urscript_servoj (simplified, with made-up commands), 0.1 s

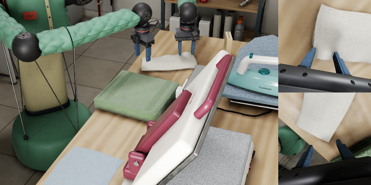R joints 89 -8 -84 88 -92 96 -11, 602 373 74, 1 0 -100, 96 28 1, 64. L joints -33 92 33 115 91 -89 6, 591 606 33, 0 0 -100, -34 -94 0, 50. Torso joints 491. Camera 2087 -273 957, -77 32 -56, 40 92 -2
right: servoj([1.5586, -0.1356, -1.4684, 1.5279, -1.6021, 1.6689, -0.1981])
right: rq_move(107)
left: servoj([-0.5813, 1.6066, 0.5772, 2.0010, 1.5852, -1.5508, 0.1066])
left: rq_move(139)
set_torso([0.491])

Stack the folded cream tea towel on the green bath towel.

right: servoj([1.5571, -0.1375, -1.4702, 1.5240, -1.6038, 1.6669, -0.2006])
left: servoj([-0.5765, 1.6619, 0.5762, 1.9764, 1.6246, -1.5418, 0.2162])
